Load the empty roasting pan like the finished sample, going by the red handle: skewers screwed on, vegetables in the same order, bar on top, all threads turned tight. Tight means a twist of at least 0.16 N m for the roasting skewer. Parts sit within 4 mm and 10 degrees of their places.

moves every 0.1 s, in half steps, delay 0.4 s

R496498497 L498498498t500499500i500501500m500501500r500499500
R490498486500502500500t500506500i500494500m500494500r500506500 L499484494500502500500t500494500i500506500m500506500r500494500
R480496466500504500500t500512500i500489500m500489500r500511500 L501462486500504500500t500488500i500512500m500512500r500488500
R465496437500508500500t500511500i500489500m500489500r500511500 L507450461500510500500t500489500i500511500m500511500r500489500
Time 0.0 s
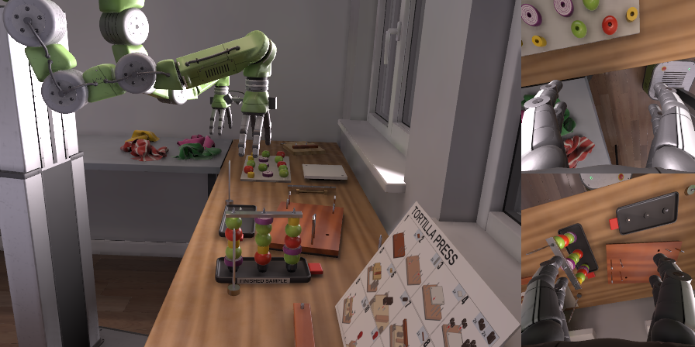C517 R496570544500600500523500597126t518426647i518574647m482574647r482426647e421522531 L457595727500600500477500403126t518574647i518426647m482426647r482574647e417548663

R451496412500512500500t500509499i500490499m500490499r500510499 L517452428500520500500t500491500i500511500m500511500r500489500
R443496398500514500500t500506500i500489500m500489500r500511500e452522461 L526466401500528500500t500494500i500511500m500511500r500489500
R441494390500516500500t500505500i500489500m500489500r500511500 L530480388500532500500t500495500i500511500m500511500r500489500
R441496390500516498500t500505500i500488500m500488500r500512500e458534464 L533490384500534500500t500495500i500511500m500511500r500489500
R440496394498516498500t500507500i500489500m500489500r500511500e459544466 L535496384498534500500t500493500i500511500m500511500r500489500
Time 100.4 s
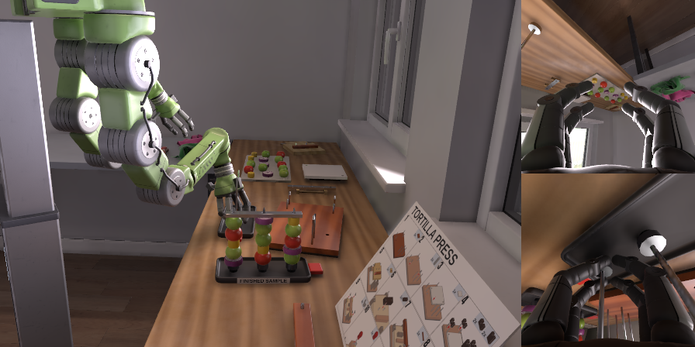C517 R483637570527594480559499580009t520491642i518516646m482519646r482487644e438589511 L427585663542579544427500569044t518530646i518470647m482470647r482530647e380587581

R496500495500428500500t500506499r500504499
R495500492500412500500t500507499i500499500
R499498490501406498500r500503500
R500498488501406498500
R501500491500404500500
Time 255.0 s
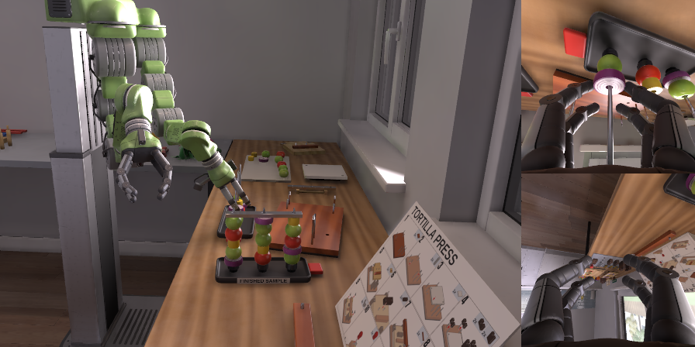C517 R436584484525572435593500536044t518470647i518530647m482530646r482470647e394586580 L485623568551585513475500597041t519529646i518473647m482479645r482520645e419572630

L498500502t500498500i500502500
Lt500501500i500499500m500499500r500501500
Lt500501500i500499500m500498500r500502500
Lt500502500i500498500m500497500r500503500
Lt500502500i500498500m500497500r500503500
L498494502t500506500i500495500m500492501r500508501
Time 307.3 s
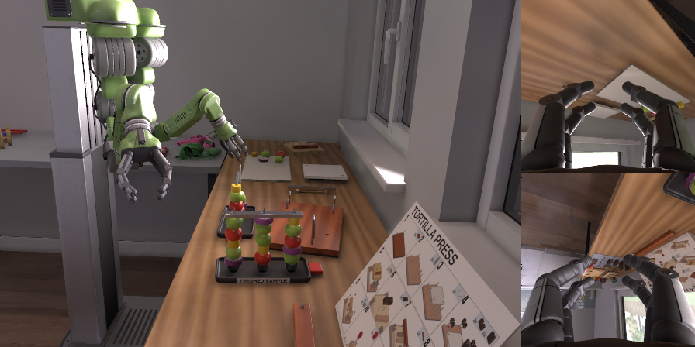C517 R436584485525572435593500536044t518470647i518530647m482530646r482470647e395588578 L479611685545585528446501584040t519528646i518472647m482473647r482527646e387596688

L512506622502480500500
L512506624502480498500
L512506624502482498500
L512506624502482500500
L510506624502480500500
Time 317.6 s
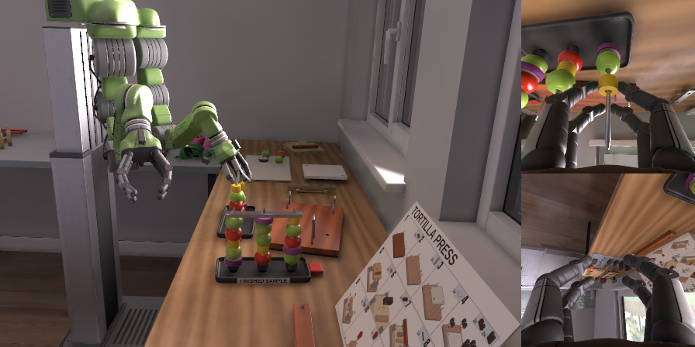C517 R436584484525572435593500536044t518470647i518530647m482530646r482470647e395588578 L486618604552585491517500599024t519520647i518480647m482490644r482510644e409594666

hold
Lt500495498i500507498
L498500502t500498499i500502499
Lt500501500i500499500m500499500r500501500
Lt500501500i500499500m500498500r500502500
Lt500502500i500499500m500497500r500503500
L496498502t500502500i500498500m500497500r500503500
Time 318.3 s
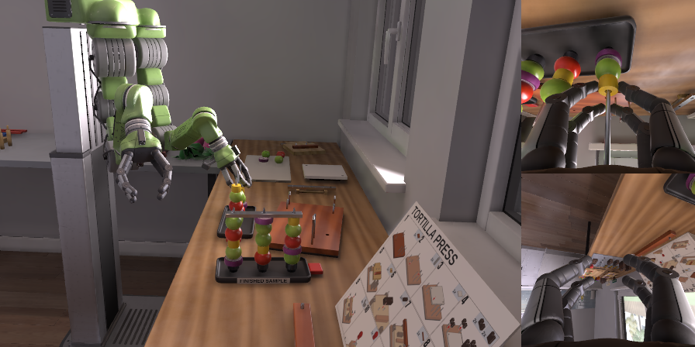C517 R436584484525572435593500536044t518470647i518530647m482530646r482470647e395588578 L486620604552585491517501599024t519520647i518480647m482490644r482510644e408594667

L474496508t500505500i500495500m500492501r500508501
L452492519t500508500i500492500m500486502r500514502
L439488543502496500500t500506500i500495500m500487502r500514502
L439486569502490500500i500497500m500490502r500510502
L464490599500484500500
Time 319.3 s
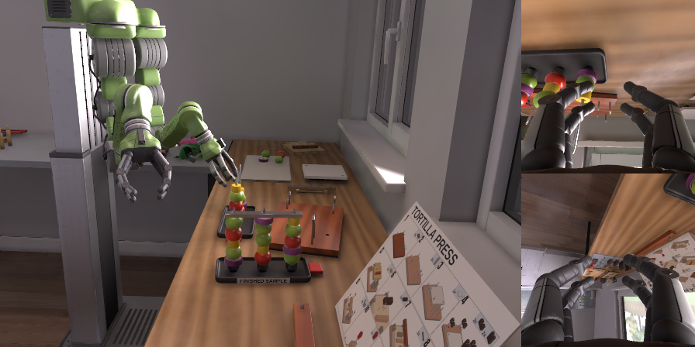C517 R436584484525572435593500536044t518470647i518530647m482530646r482470647e395588578 L474617625553585495508501600043t519530647i518471647m482471647r482528647e396597682

L536500625502478500500
L536500625502478500500
L536500625502478500500
L538500625502480500500
L538500623502480498500
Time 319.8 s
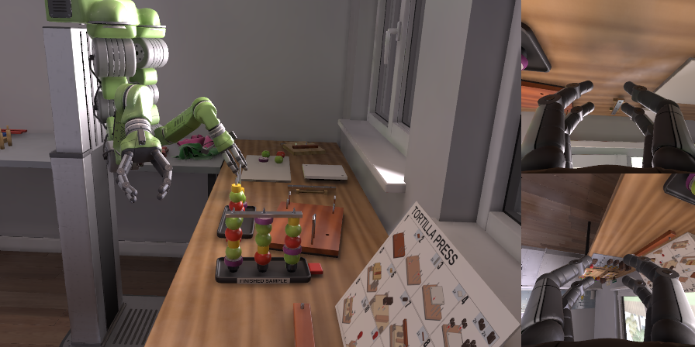C517 R436584484525572435593500536044t518470647i518530647m482530646r482470647e395588578 L484617661552585506488501599043t519530647i518471647m482471647r482529647e389598688

L536500623502478498500
L536500625502478500500
L536498625500478500500
L536498625500480498500
L536498625502480500500
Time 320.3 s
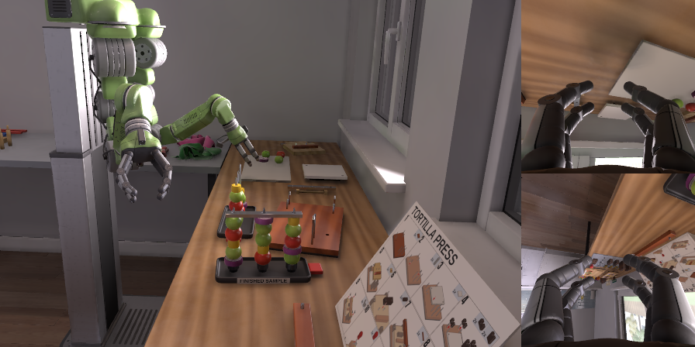C517 R436584484525572435593500536044t518470647i518530647m482530646r482470647e395588578 L493617691551585515472500596043t519530647i518471647m482471647r482529647e392598687

L536500625502478500500
L536500625502478500500
L534498625502480500500
L534498625502480500500
L534498627502478498500
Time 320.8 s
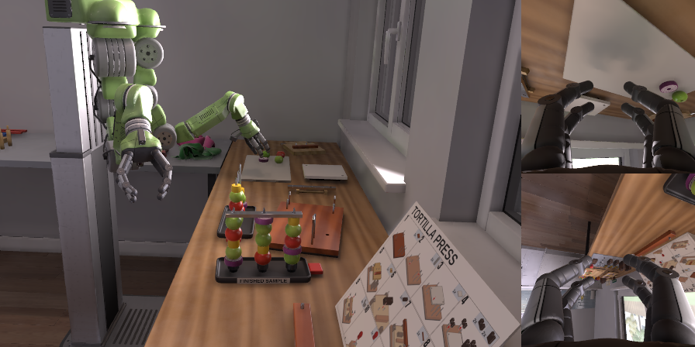C517 R436584485525572435593500536044t518470647i518530647m482530646r482470647e395588578 L503617724547585523455501589043t519530647i518471647m482471647r482529647e406596691

L534498623502478498500
L536498623502480500500
L538502621500482500500
L542508615502484498500
L542512603502486498500
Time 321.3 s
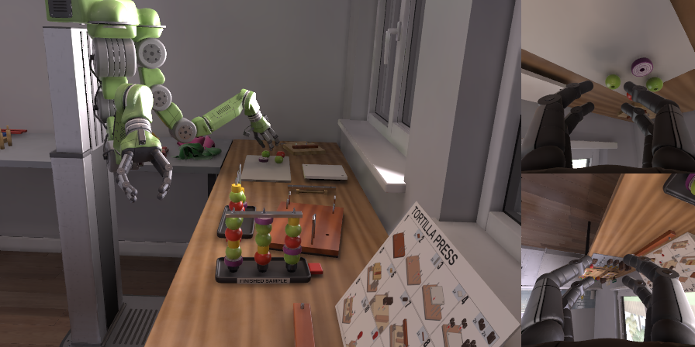C517 R436584485525572435593500536044t518470647i518530647m482530646r482470647e395588578 L513617757542585532439500579043t519530647i518471647m482471647r482529647e422591704

L535514577502490500500
L529512550
L514508524500498498500
L502500508
hold
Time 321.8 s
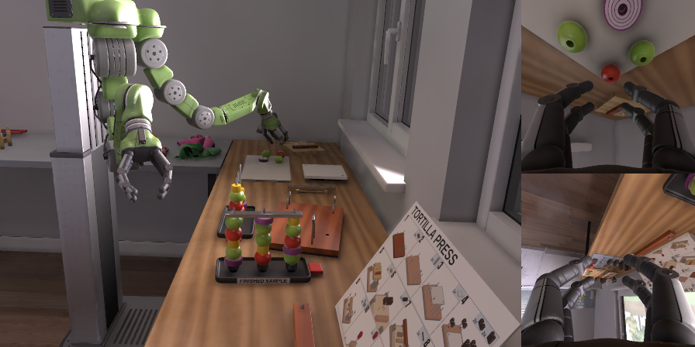C517 R436584485525572435593500536044t518470647i518530647m482530646r482470647e395588578 L524620785537585537429500571043t519530647i518471647m482471647r482529647e437579719

hold
hold
hold
hold
L500498498
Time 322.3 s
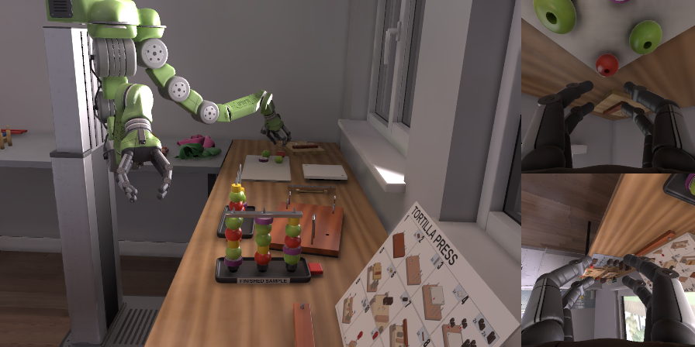C517 R436584485525572435593500536044t518470647i518530647m482530646r482470647e395588578 L526622788537585538428500570043t519530647i518471647m482471647r482529647e440576721

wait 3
L502512502502500500500t500505500i500495500m500495500r500506500
L508528506m500494500
L508542508
L506548506
L502544502500500500500m500499500
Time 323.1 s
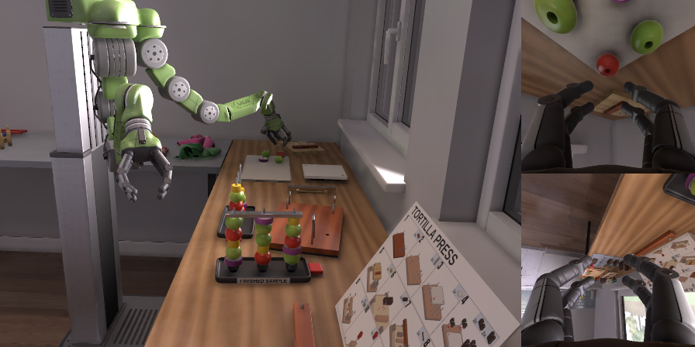C517 R436584485525572435593500536044t518470647i518530647m482530646r482470647e395588578 L527623788537585538429500570045t519531647i518470647m482470647r482530647e440576721

L500530500i500499500
L498514500
hold
hold
L498498498
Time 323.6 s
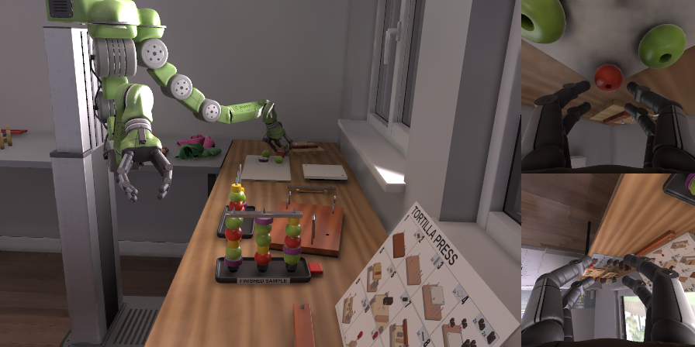C517 R436584485525572435593500536044t518470647i518530647m482530646r482470647e395588578 L529633790537585538428500570053t519534647i518466647m482465647r482535647e442574722

hold
hold
hold
L496496498
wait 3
L500502500t500494500i500506500m500506500r500494500
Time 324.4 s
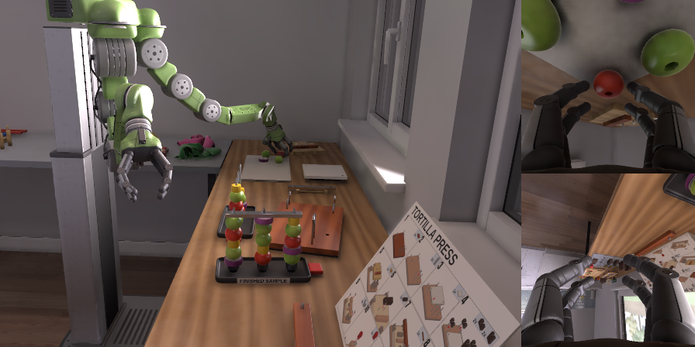C517 R436584485524572435593500536044t518470647i518530647m482530646r482470647e395588578 L528635789537585538428500570053t519535647i518465647m482465647r482535647e442575722

L500504500t500488500i500511500m500511500r500489500
Lt500495500i500505500m500505500r500495500
Lt500495499i500508499m500507499r500492499
Lt500495498i500510497m500507498r500492498
Lt500494498
Lt500492498i500510497m500506498r500494498
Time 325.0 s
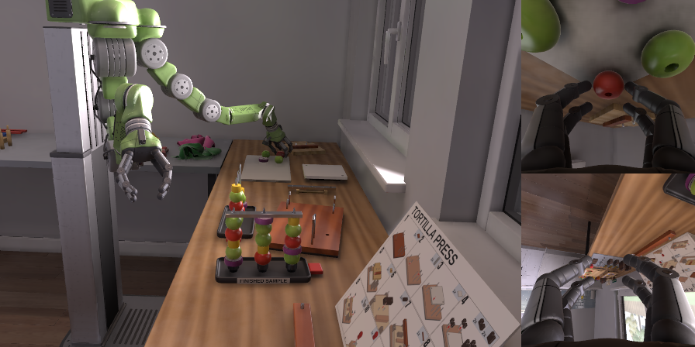C517 R436584485525572435593500536044t518470647i518530647m482530646r482470647e395588578 L528635789537585538428500570040t519527647i518471647m482472647r482528647e442574722

L498494500i500509498m500504499
L498474500
L498448498
L496426486498502500500
L491416470
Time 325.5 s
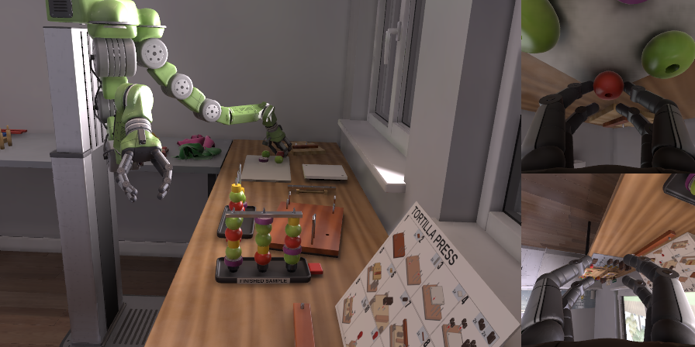C517 R436584485524572435593500536044t518470647i518530647m482530646r482470647e395588578 L528635789537585538428500570038t519527646i518473646m482480644r482519645e442574722

L485428440500506500500
L479448412500510500500
L474466392500512500500
L472476384500512500500
L470482378500512502500
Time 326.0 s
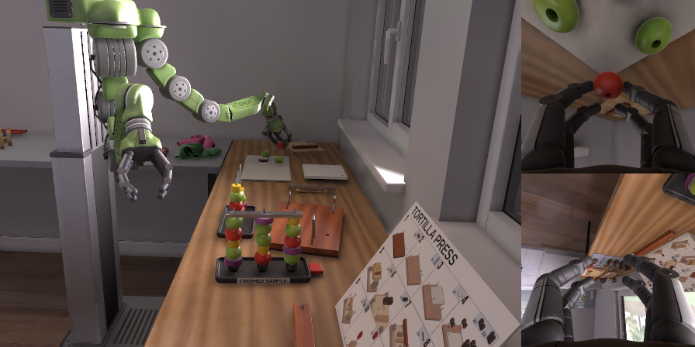C517 R436584485524572435593500536044t518470647i518530647m482530646r482470647e395588578 L528619785538585537429500571037t519526646i518473646m482482644r482518644e439577718

L472480380498512502500
L472480380498514500500
L472480380498514500500
L472482380500514502500
L472482380500514502500
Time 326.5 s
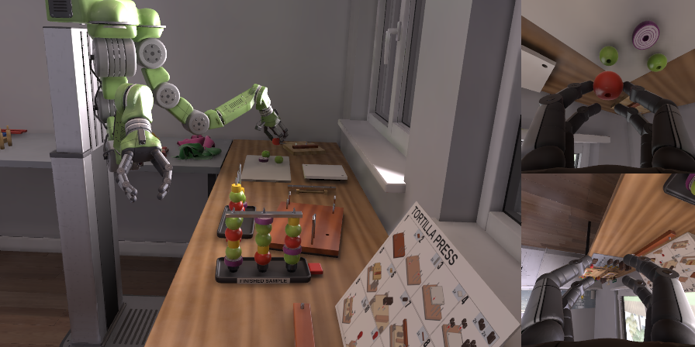C517 R436584485524572435593500536044t518470647i518530647m482530646r482470647e395588578 L521611756542585533438500578037t519526646i518473646m482482644r482518644e428587703

L472482380498512500500
L472480380498512500500
L472480380498514502500
L470480382498514502500
L470480382500514500500
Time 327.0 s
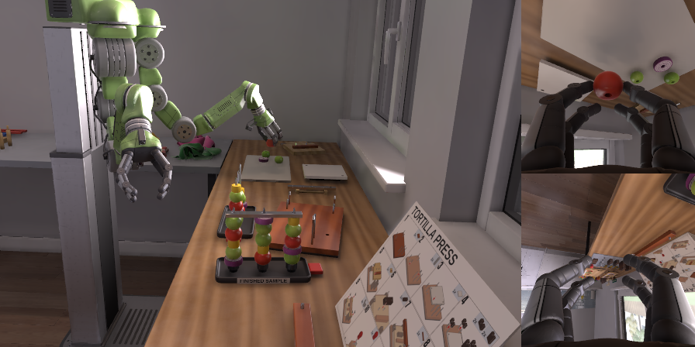C517 R436584485524572435593500536044t518470647i518530647m482530646r482470647e395588578 L513605720546585528449500586037t519526646i518473646m482482644r482518644e419591692

L472480382500514500500
L472482380498514500500
L472482380498514500500
L470480382500512502500
L470480382498512502500
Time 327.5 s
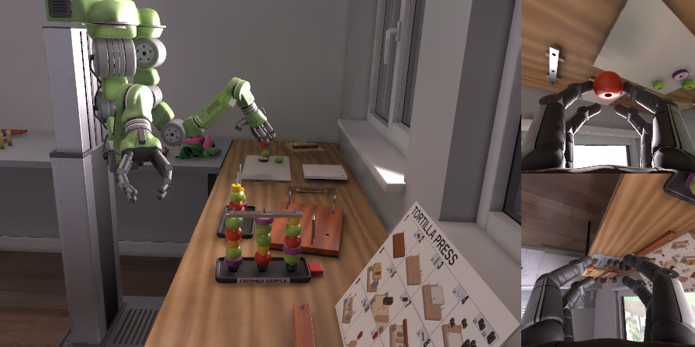C517 R436584485524572435593500536044t518470647i518530647m482530646r482470647e395588578 L506600692548585523458500591037t519526646i518473646m482482644r482518644e413592684

L472480382498514500500
L472480384498514500500
L472480382498514500500
L472478382500514500500
L470480384500514500500
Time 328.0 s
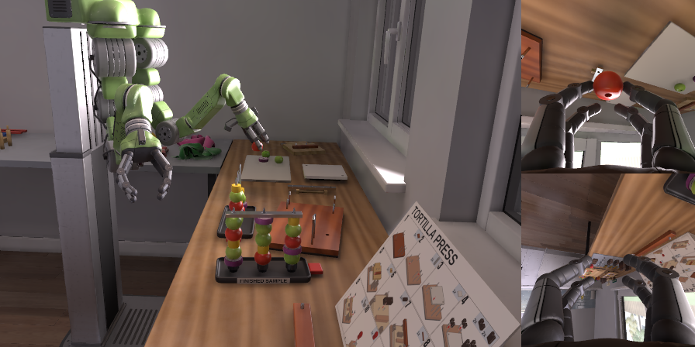C517 R436584484524572435593500536044t518470647i518530647m482530646r482470647e395588578 L499595659550585516469500595037t519526646i518473646m482482644r482518644e413589675

L470480386498514500500
L472480396498512500500
L476482408498510500500
L481486424498508500500
L483488444498508500500
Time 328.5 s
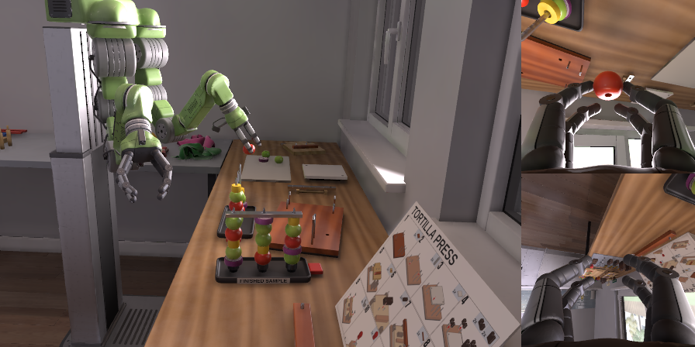C517 R436584484524572435593500536044t518470647i518530647m482530646r482470647e395588578 L491590627552585511481499598037t519526646i518473646m482482644r482518644e416583662

L490492472
hold
hold
hold
hold
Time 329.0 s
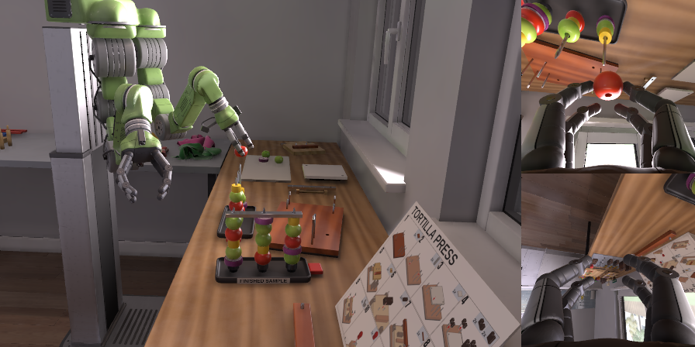C517 R436584484524572435593500536044t518470647i518530647m482530646r482470647e395588578 L486586605553585506489500599037t519526646i518473646m482482644r482518644e417579652

hold
hold
L498500504
hold
hold
hold
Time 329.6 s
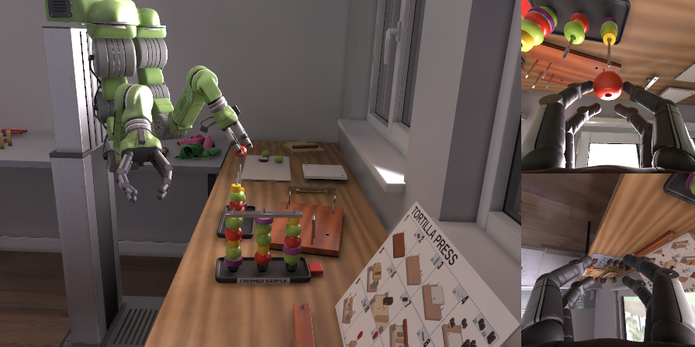C517 R436584484525572435593500536044t518470647i518530647m482530646r482470647e395588578 L486586605553585506489500599037t519526646i518473646m482482644r482518644e417579652

L498510502
L500524502500500502500
L500530504
L498532504
L498536504
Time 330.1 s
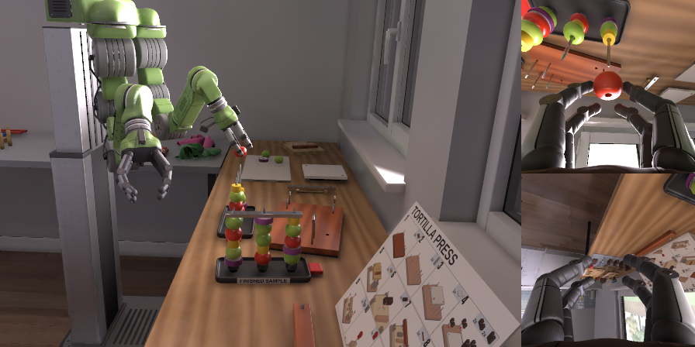C517 R436584484525572435593500536044t518470647i518530647m482530646r482470647e395588578 L486587605553585506489500599037t519526646i518473646m482482644r482518644e417580652

L498542502
L498560502
L498576502
L498572502
L496556502
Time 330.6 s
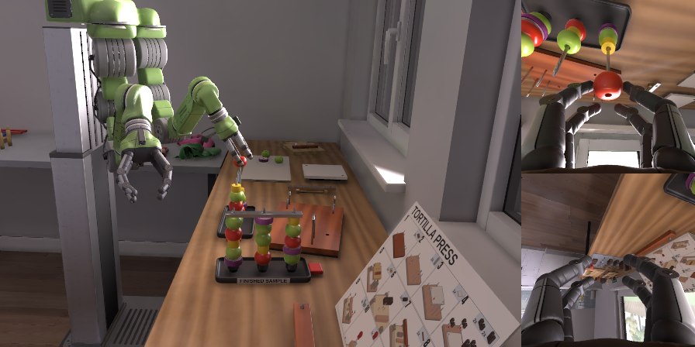C517 R436584484525572435593500536044t518470647i518530647m482530646r482470647e395588578 L487597606552585506489500599037t519526646i518473646m482482644r482518644e415584655

L496530502
hold
L498498502
hold
Lt500495499i500507499
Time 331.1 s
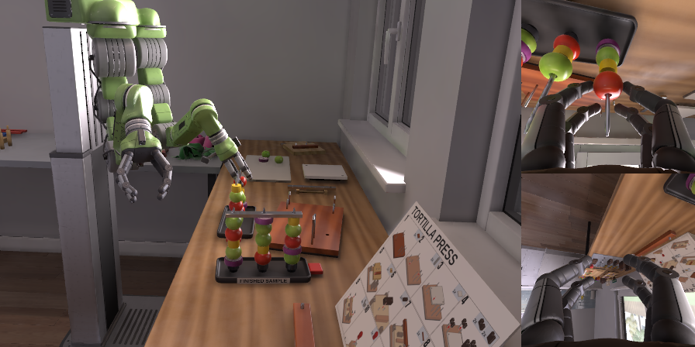C517 R436584484524572435593500536044t518470647i518530647m482530646r482470647e395588578 L486614606552585506489500599037t519526646i518473646m482482644r482518644e412590659

L498500502t500498500i500502500
Lt500501500i500499500m500499500r500501500
L498500502t500501500m500498500r500502500
Lt500502499i500499499m500497500r500503500
Lt500502499i500498499m500497500r500503500
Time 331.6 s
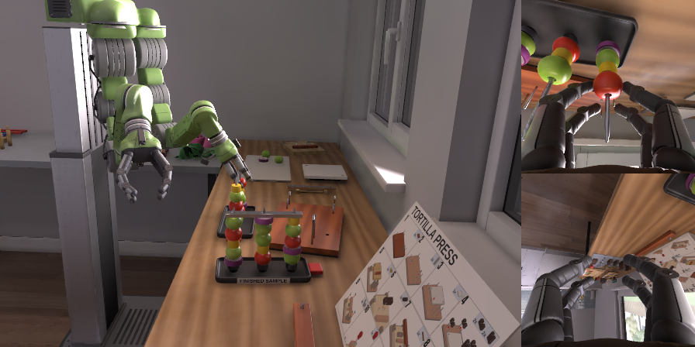C517 R436584484524572435593500536044t518470647i518530647m482530646r482470647e395588578 L486614606552585506489500599038t519527647i518472647m482482644r482518644e412590660

L496496502t500505500i500495500m500492501r500508501
L476486500t500505501i500494501m500489502r500511502
L454476499i500497501m500490502r500511502
L434466501i500499500m500493501
L428460509500498500500r500504501
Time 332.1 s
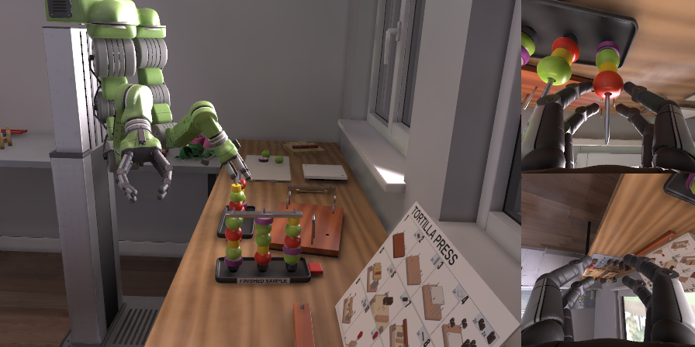C517 R436584484524572435593500536044t518470647i518530647m482530646r482470647e395588578 L486614606552585506489500599048t519531646i518468646m482476645r482524645e412590660

L447466533500494500500
L475478562500490500500
L506490590502488500500r500501500
L526498610502484502500
L534500619502482502500m500499501
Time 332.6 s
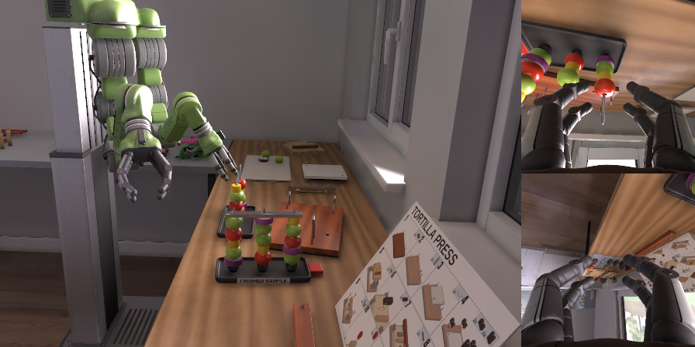C517 R436584484525572435593500536044t518470647i518530647m482530646r482470647e395588578 L472605608552585506488501599052t519534647i518466647m482467646r482533647e406590663

L534500623502482500500
L534500623502484498500
L534500623502484498500
L534500623500482500500
L532500623500482500500
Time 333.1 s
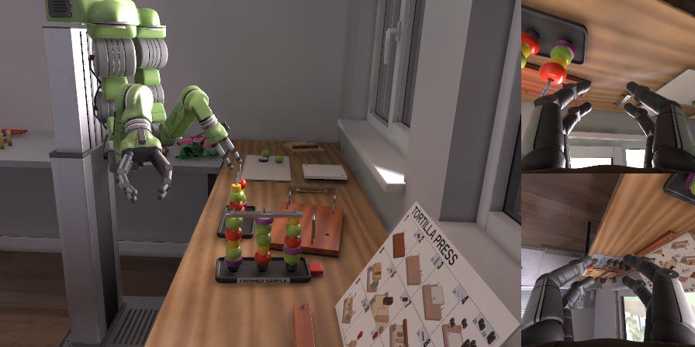C517 R436584484525572435593500536044t518470647i518530647m482530646r482470647e395588578 L478604640550585514473500596052t519534647i518466647m482466647r482534647e402593676

L534500623502482500500
L534500623502482500500
L534500623502482498500
L534500623502482498500
L534500623502482500500
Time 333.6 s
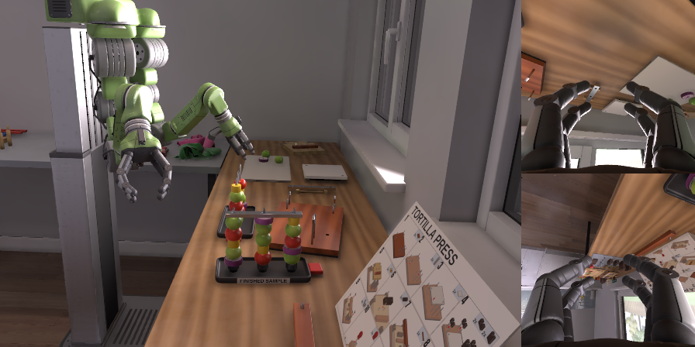C517 R436584484525572435593500536044t518470647i518530647m482530646r482470647e395588578 L487604669548585520460500592052t519534647i518466647m482466647r482534647e399595683

L534498623502484500500
L534498623502484500500
L534500623502482500500
L534500623502482498500
L532498623502482498500
